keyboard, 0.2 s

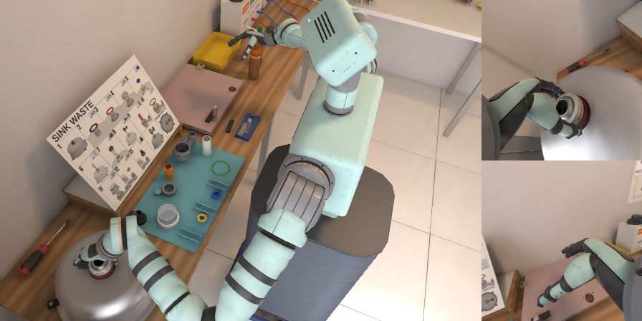R 35 781 1153, -72 58 -39, -48 0 88, 81, tips 13 -10 103, 18 89 104, 3 90 105. L -308 934 401, 1 100 1, 100 -1 9, 62, tips 13 -2 105, 20 -76 105, 5 -77 105. Base. Camera 1839, 5 77 63, 100 -6 0

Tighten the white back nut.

L> q22 x1
